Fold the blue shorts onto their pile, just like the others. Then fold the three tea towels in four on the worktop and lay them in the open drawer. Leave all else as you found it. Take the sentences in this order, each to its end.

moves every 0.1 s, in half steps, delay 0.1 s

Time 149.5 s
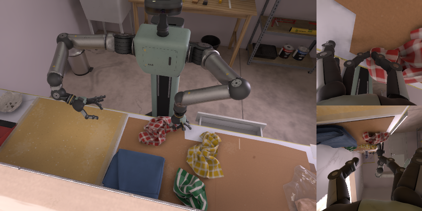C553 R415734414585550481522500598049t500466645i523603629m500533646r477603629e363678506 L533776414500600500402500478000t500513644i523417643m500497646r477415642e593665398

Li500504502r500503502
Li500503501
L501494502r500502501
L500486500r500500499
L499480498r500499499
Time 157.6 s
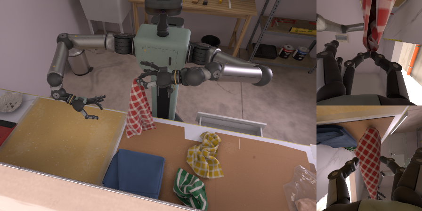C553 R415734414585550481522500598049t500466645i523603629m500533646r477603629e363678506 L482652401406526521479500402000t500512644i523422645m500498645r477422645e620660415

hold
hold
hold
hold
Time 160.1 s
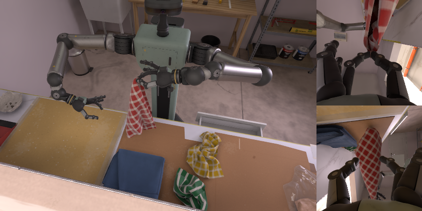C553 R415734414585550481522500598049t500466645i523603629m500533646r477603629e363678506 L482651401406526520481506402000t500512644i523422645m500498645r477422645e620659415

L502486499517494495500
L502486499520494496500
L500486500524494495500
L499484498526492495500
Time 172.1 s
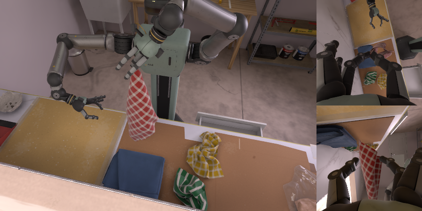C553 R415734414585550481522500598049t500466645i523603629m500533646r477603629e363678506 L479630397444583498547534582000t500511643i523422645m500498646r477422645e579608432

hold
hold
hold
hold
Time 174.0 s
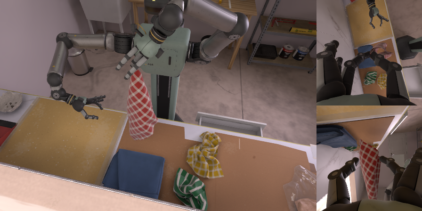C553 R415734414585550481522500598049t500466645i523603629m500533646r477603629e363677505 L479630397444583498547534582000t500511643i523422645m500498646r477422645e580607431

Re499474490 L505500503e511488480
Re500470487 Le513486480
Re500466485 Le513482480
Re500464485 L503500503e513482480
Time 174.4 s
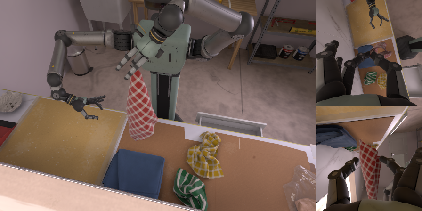C553 R415734414585550481522500598049t500466645i523603629m500533646r477603629e363671504 L479630397444583498547534582000t500511643i523422645m500498646r477422645e583605428

R503500503e499466484 Le510482478
Re501464483 Le511482480
Re501464481 Le509480481
Re501466481 Le509480481
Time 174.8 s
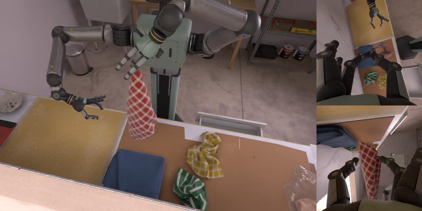C553 R415734414585550481522500598049t500466645i523603629m500533646r477603629e363663501 L479630397444583498547534582000t500511643i523422645m500498646r477422645e586601424

Re501466481 Le509480481
Re500466479 Le508480483
R501498504e501468481 Le506480484
Re502468479 Le506478484
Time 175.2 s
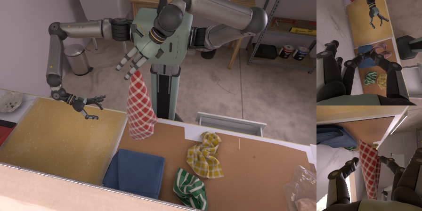C553 R415735414585550481522500598049t500466645i523603629m500533646r477603629e363656498 L479630397444583498547534582000t500511643i523422645m500498646r477422645e589596420

Re501466477 Le506476484
Re502472479 Le505480488
R502496501e501480483 L505498503e501484489
Re502486487 Le500488492
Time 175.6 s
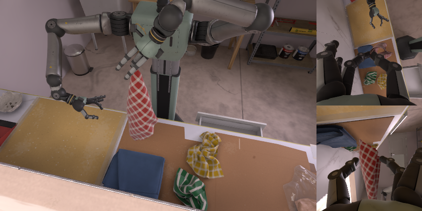C553 R415735414585550481522500598049t500466645i523603629m500533646r477603629e364648493 L479631397444583498547534582000t500511643i523422645m500498646r477422645e592591417

L503496503
Re502492491 Le496494495
hold
hold
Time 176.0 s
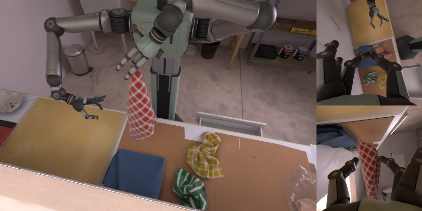C553 R414734414585550481522500598049t500466645i523603629m500533646r477603629e364646492 L479630397444583498547534582000t500511643i523422645m500498646r477422645e592590416

hold
hold
hold
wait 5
R507494504501502502500 L502496499499500498500
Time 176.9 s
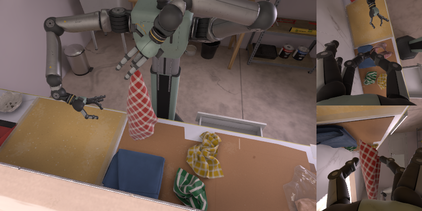C553 R414734414585550481522500598049t500466645i523603629m500533646r477603629e364646492 L479630397444583498547534582000t500511643i523422645m500498646r477422645e592589416

R514490504501506502500 L500494494496498495500
R520486505501512502500 L499492488493496490500
R525484507501516502500 L497492484492496488500
R529480508501518502500 L496490480490496486500
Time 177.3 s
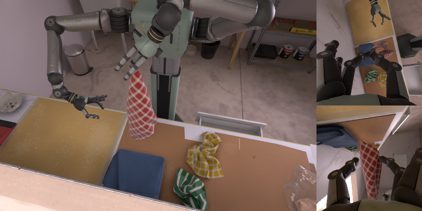C553 R417733414583551477527500596049t500466645i523603629m500533646r477603629e363646496 L478630395448585495547534581000t500511643i523422645m500498646r477422645e588587417

R533478507501518502500 L497490476489494484500
R535478506501518504500 L497488474489494482500
R535478506501520504500 L495490474489494482500
R533478507501520504500 L495490474487494485500
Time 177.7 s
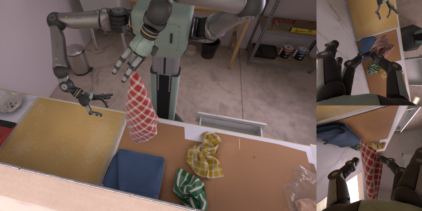C553 R423729415578553467539499592049t500466645i523603629m500533646r477603629e363646506 L477628390459590487549534580000t500511643i523422645m500498646r477422645e578580421

R534478509501520502500 L495488476487494485500
R534478509501520502500 L497488476489494484500e442472530
R534478509501520504500 L495490476489494482500e438470539
R535478506501518504500 L495490476487494483500e437472541
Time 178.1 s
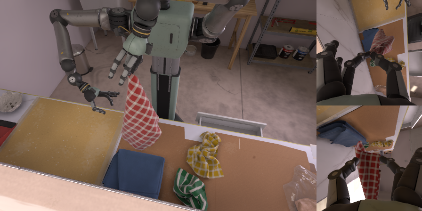C553 R430725416571555455553500585049t500466645i523603629m500533646r477603629e364647515 L475626383470593478549535580000t500511643i523422645m500498646r477422645e567574426

R535480506502518501500 L495490474487494485500e436482538
R531482506502518501500 L495490476490494486500e439490528
R529482506501516504500 L496492480490496486500
R523486506501512502500 L500492485493496490500
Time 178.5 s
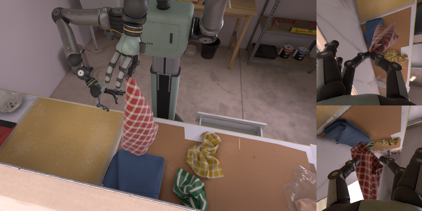C553 R436721417563557447565499576049t500466645i523603629m500533646r477603629e365647520 L474624377483593469550536579000t500511643i523422645m500498646r477422645e554569434

R516490506501508502500 L502494491494498493500
R511494503
L504498501
hold
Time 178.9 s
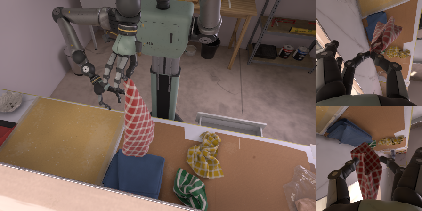C553 R440719418558558443570500572049t500466645i523603629m500533646r477603629e365647521 L473623375489593464551536578000t500511643i523422645m500498646r477422645e548569437

hold
R501498502
hold
hold
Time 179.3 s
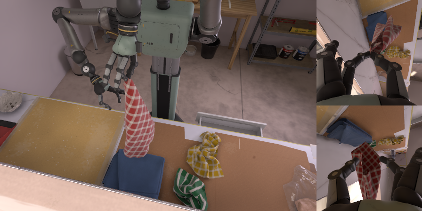C553 R440719418559558443570500572049t500466645i523603629m500533646r477603629e365647521 L473623374489593464551536578000t500511643i523422645m500498646r477422645e548569437

hold
hold
hold
hold
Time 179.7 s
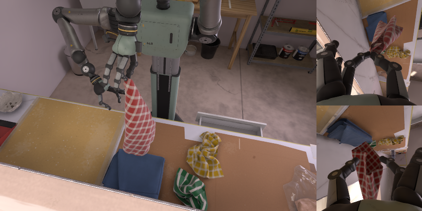C553 R440719418559558443570500572049t500466645i523603629m500533646r477603629e365647521 L473623375489593464551536578000t500511643i523422645m500498646r477422645e548569437

hold
hold
hold
hold
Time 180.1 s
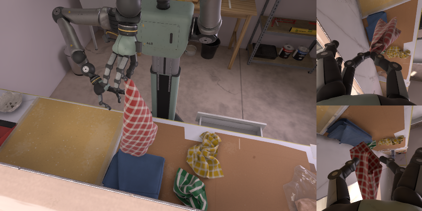C553 R440719418559558443570500572049t500466645i523603629m500533646r477603629e365647521 L473623374489593464551536578000t500511643i523422645m500498646r477422645e548569437

hold
hold
hold
hold
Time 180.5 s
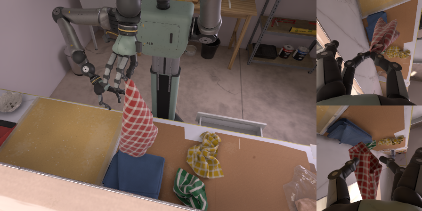C553 R440719418559558443570500572049t500466645i523603629m500533646r477603629e365647521 L473623374489593464551536578000t500511643i523422645m500498646r477422645e548569437

hold
hold
hold
hold
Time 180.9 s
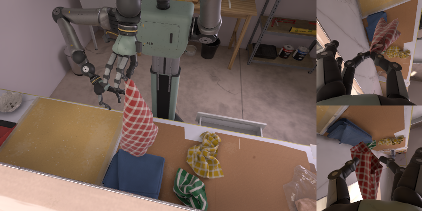C553 R440719418559558443570500572049t500466645i523603629m500533646r477603629e365647521 L473623374489593464551536578000t500511643i523422645m500498646r477422645e548569437

hold
hold
hold
hold
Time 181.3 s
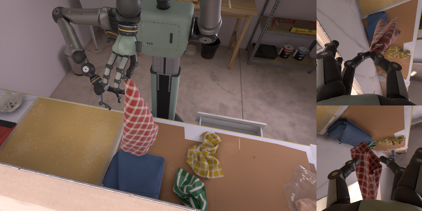C553 R440719418559558443570500572049t500466645i523603629m500533646r477603629e365647521 L473623374489593464551536578000t500511643i523422645m500498646r477422645e548569437

hold
hold
hold
hold
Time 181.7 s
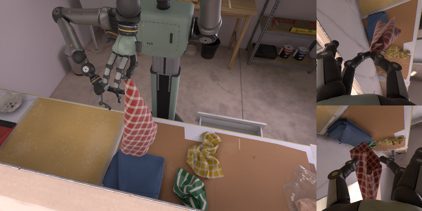C553 R440719418559558443570500572049t500466645i523603629m500533646r477603629e365647521 L473623374489593464551536578000t500511643i523422645m500498646r477422645e548569437

hold
hold
hold
hold
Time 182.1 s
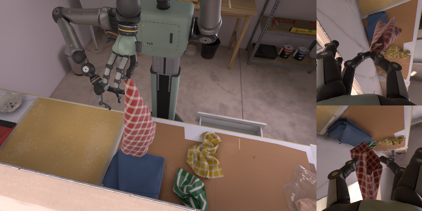C553 R440719418559558443570500572049t500466645i523603629m500533646r477603629e365647521 L473623374489593464551536578000t500511643i523422645m500498646r477422645e548569437

hold
hold
hold
hold
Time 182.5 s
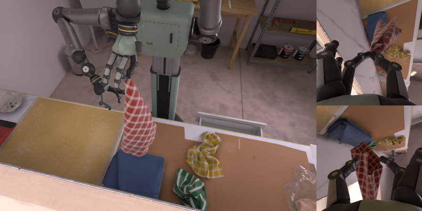C553 R440719418559558443570500572049t500466645i523603629m500533646r477603629e365647521 L473623374489593464551536578000t500511643i523422645m500498646r477422645e548569437

hold
hold
hold
hold
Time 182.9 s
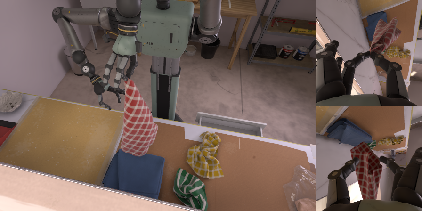C553 R440719418559558443570500572049t500466645i523603629m500533646r477603629e365647521 L473623374489593464551536578000t500511643i523422645m500498646r477422645e548569437

hold
hold
hold
hold
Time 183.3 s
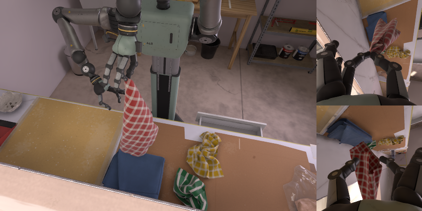C553 R440719418559558443570500572049t500466645i523603629m500533646r477603629e365647521 L473623374489593464551536578000t500511643i523422645m500498646r477422645e548569437

hold
hold
hold
hold
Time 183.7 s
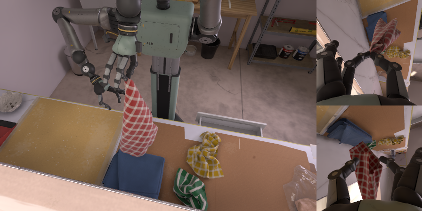C553 R440719418559558443570500572049t500466645i523603629m500533646r477603629e365647521 L473623374489593464551536578000t500511643i523422645m500498646r477422645e548569437

hold
hold
hold
hold
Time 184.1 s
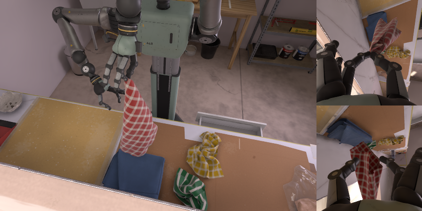C553 R440719418559558443570500572049t500466645i523603629m500533646r477603629e365647521 L473623374489593464551536578000t500511643i523422645m500498646r477422645e548569437

hold
hold
hold
hold
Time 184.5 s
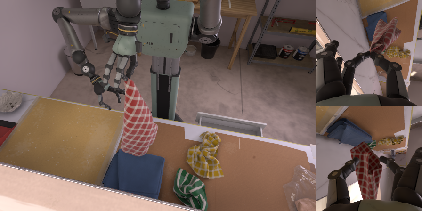C553 R440719418559558443570500572049t500466645i523603629m500533646r477603629e365647521 L473623374489593464551536578000t500511643i523422645m500498646r477422645e548569437

hold
hold
hold
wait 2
R511498495499504498500
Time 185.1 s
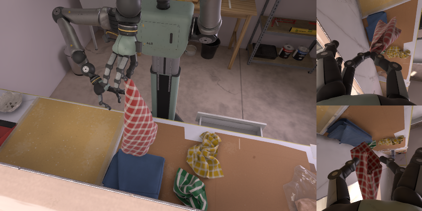C553 R440719418559558443570500572049t500466645i523603629m500533646r477603629e365647521 L473623374489593464551536578000t500511643i523422645m500498646r477422645e548569437

R519498486498508499500
R529500477498510499500
R537500468498514499500
R539500463498514499500
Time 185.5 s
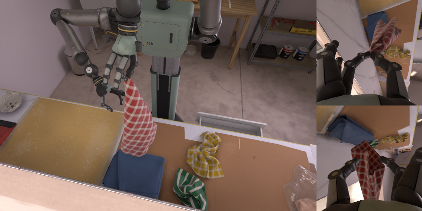C553 R444719414556556439574500567049t500466645i523603629m500533646r477603629e364647516 L473623375489593464551536578000t500511643i523422645m500498646r477422645e548569437

R539500463498514499500
R538500466498516501500
R539500468498516501500e503516432
R538498466498514499500e508524435
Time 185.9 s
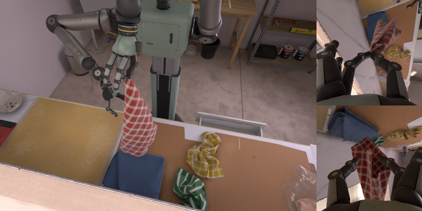C553 R452720405548555432581501558049t500466645i523603629m500533646r477603629e363647500 L473623374489593464551536578000t500511643i523422645m500498646r477422645e548569437

R537498468497514497500e510518435
R529498473498512499500e512512440 L503498503
R522500481498508501500
R512500492
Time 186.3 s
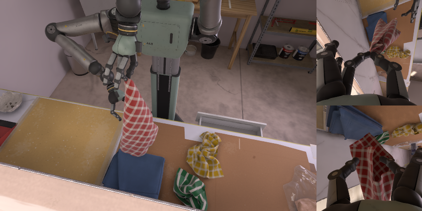C553 R458720398543554427586500551049t500466645i523603629m500533646r477603629e365651487 L473623374489593464551536578000t500511643i523422645m500498646r477422645e548569437

R504498501500502500500
hold
hold
R502498501
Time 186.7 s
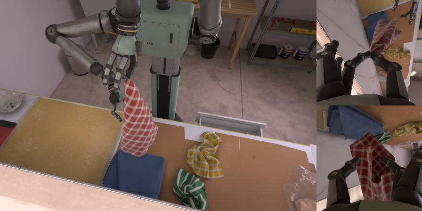C553 R459720397542553426587500549049t500466645i523603629m500533646r477603629e365652484 L473623375489593464551536578000t500511643i523422645m500498646r477422645e548569437

hold
hold
hold
hold
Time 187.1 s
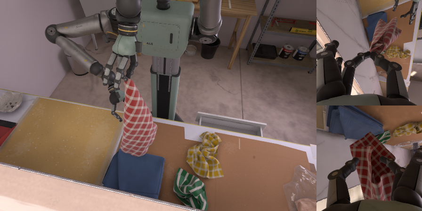C553 R459720397542553426587500549049t500466645i523603629m500533646r477603629e365652484 L473623374489593464551536578000t500511643i523422645m500498646r477422645e548569437

hold
hold
hold
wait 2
R507504496t500503500m500497500
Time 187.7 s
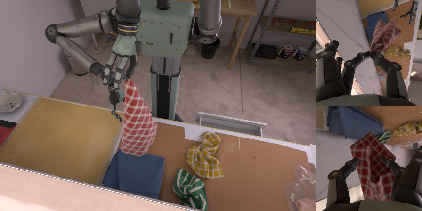C553 R459720397542553426587500549049t500466645i523603629m500533646r477603629e365652484 L473623375489593464551536578000t500511643i523422645m500498646r477422645e548569437

R510510491t500505500m500495500
R513514486t500505500
R514514483t500505500m500495500
R514516483t500506498i500499501m500491498r500499501
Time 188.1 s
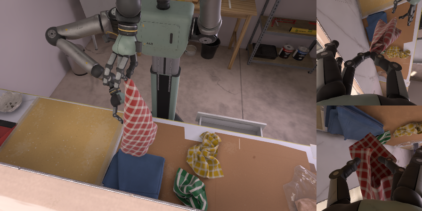C553 R461723394542553426587500549040t500470645i523603629m500528646r477603629e367654479 L473623374489593464551536578000t500511643i523422645m500498646r477422645e548569437

R514516485t500501500i500500499m500499500r500500499
R511514486t500503499i500499500m500496499r500499500
R509510489t500500501i500501499m500502501r500501499
R507504496
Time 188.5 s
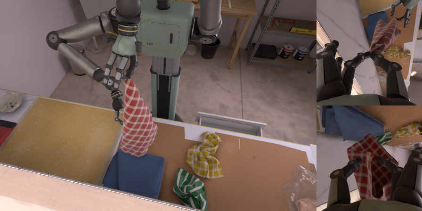C553 R463726391542553426587500549033t500473644i523599632m500524646r477599632e369655475 L473623374489593464551536578000t500511643i523422645m500498646r477422645e548569437

Ri500503498r500503498
Ri500503497r500504497
Ri500502498r500502498
R502500501t500502500m500499500
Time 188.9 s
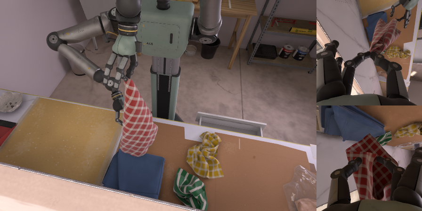C553 R463726390542553426587500549035t500473645i523602630m500525646r477602630e369656474 L473623375489593464551536578000t500511643i523422645m500498646r477422645e548569437

Rt500505500m500495500
Rt500505500
Rt500505500m500495500
Rt500505500m500495500
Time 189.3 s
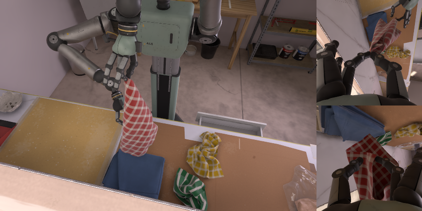C553 R463726390542553426587500549027t500477645i523602629m500521646r477600631e369656474 L473623374489593464551536578000t500511643i523422645m500498646r477422645e548569437

Rt500505500m500495500
Rt500505500m500495500
Rt500505500m500495500
Rt500505500m500495500
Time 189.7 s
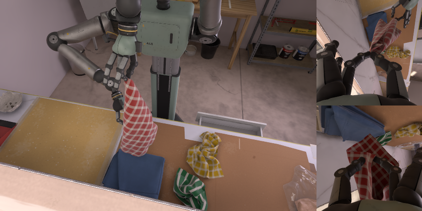C553 R463726390542553426587500549016t500482645i523602629m500516646r477600631e369656474 L473623375489593464551536578000t500511643i523422645m500498646r477422645e548569437

Rt500505500m500495500
Rt500505500m500495500
Rt500505500m500495500
Rt500505500m500495500
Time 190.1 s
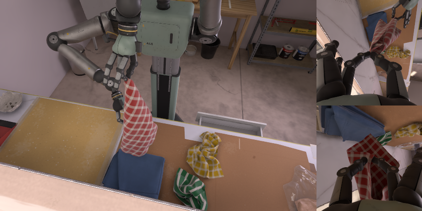C553 R463726390542553426587500549004t500488645i523602629m500509647r477600631e369656474 L473623374489593464551536578000t500511643i523422645m500498646r477422645e548569437

Rt500505500m500495500
Rt500505500m500495500
Rt500506499m500494499
Rt500507499m500493499
Rt500508496i500499501m500489495r500502498
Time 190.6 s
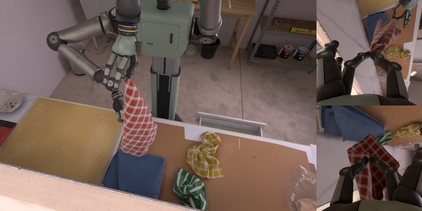C553 R463726390542553426587500549000t500490646i523602629m500508648r477600631e369656474 L473623375489593464551536578000t500511643i523422645m500498646r477422645e548569437

Rt500517491i500495504m500475486r500499501
Rt500526485i500494505m500464476r500496503
Rt500527484i500494505m500461474r500494505
Ri500494505r500493505
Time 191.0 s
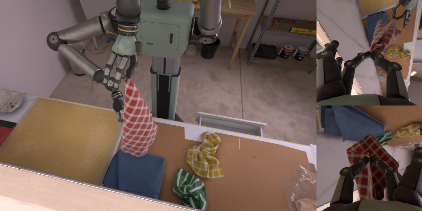C553 R463726390542553426587500549000t500491646i523599632m500508648r477599633e369656474 L473623375489593464551536578000t500511643i523422645m500498646r477422645e548569437

Ri500494505r500494505
Ri500493505r500494504
Ri500494504r500494504
hold
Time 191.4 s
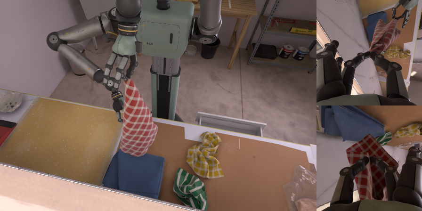C553 R463726390542553426587500549000t500491646i523591639m500507648r477590639e369656474 L473623375489593464551536578000t500511643i523422645m500498646r477422645e548569437

Ri500496502r500496503
Ri500496502
Ri500496502r500499500
Ri500495502r500502498
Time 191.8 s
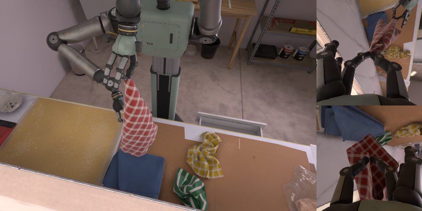C553 R463726390542553426587500549000t500491646i523585642m500507648r477586642e369656474 L473623375489593464551536578000t500511643i523422645m500498646r477422645e548569437

Ri500495502
Ri500495502
Ri500496502
hold
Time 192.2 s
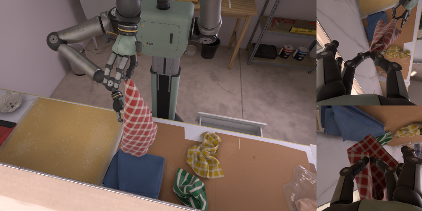C553 R463726390542553426587500549000t500491646i523580644m500507648r477584643e369656474 L473623375489593464551536578000t500511643i523422645m500498646r477422645e548569437

R497494505501500502500
R492490507501500504500 L505498503501502498500
R488486508502498506500 L507498502501504498500
R484484509502498506500 L506500505501504498500
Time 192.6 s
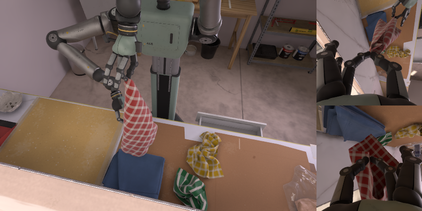C553 R462725391541555427587501550000t500491646i523577645m500507648r477584643e368655475 L473623374489593465553535577000t500511643i523422645m500498646r477422645e547569437

R479482508504500507500 L507500504501506498500
R478478509505500509500 L507498504501508498500
R472474512505498511500 L509498504501508498500
R469474515505498511500 L509500504501508498500
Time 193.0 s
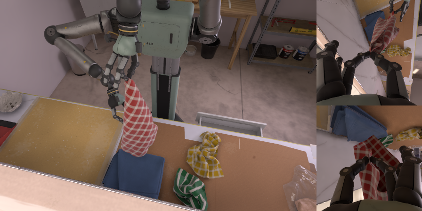C553 R456721393538559429586505550000t500491646i523577645m500507648r477584643e367651480 L474623375489594467557533575000t500511643i523422645m500498646r477422645e547569437

R463470517506498513500 L508502506503510495500
R461468518506498515500 L507502508503512495500
R459466518506498515500 L507502508503514495500
R458468521507498517500 L509504510503514495500
